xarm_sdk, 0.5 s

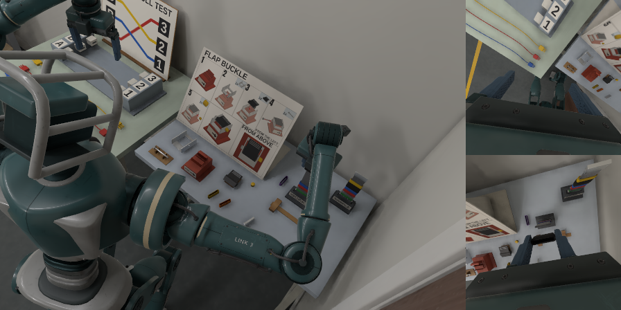R 359 -549 210, 25 -9 -97, -37 -93 -1, 44. L 434 145 361, 0 0 -100, 0 -100 0, 110. Base. Camera -277 -399 1011, 60 9 -80, 28 -95 11
right.set_servo_cartesian([359.0, -549.3, 210.2, -179.6, -15.1, -21.6])
right.set_gripper_position(341)
left.set_servo_cartesian([433.6, 145.0, 361.3, -180.0, 0.0, 0.0])
left.set_gripper_position(850)
base.move(0.0, 0.0, 0.0)

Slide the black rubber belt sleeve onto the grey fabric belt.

right.set_servo_cartesian([371.4, -554.6, 204.7, -180.3, -15.5, -22.2])
right.set_gripper_position(316)
left.set_servo_cartesian([433.3, 145.0, 361.3, -180.0, 0.0, 0.0])
base.move(-0.1, 0.1, 0.0)
